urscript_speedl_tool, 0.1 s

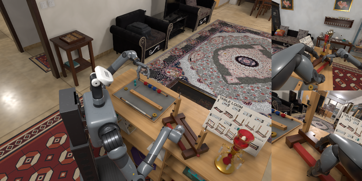R 318 1122 799, -8 94 33, 71 -18 69, 74, tips 17 1 124, 28 90 125, 6 92 125, -13 40 66. L 79 841 1103, 1 66 -75, -97 18 14, 35, tips 17 -11 123, 27 -81 125, 6 -43 75, -13 -40 67. Base. Camera 1223, 1 66 75, 100 -2 0

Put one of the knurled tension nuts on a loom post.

speedl(in_tool([0.216, 0.072, 0.065, 0.24, -0.18, -0.59]), a=5) # right
rq_move(103) # right
set_thumb([0.000, 0.042, -0.010]) # right
set_index([-0.010, -0.042, -0.007]) # right
set_middle([0.000, -0.033, -0.010]) # right
set_ring([0.000, 0.000, 0.000]) # right
speedl(in_tool([0.000, 0.000, 0.000, 0.00, 0.00, 0.00]), a=5) # left
rq_move(163) # left
set_thumb([0.000, 0.000, 0.000]) # left
set_index([0.000, 0.000, 0.000]) # left
set_middle([0.000, 0.000, 0.000]) # left
set_ring([0.000, 0.000, 0.000]) # left
set_base([0.000, 0.000, 0.00])
